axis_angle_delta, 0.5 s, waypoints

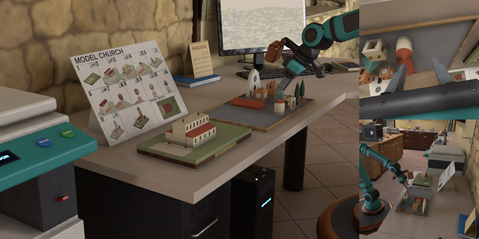R 404 -267 111, 47 -23 -86, 45 89 1, 55. Camera 693 1395 535, 4 -95 -31, -100 -4 -1

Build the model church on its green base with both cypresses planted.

position: -2.6 -2.3 -1.7; rotation: 0.03 0.20 -0.98 6.9
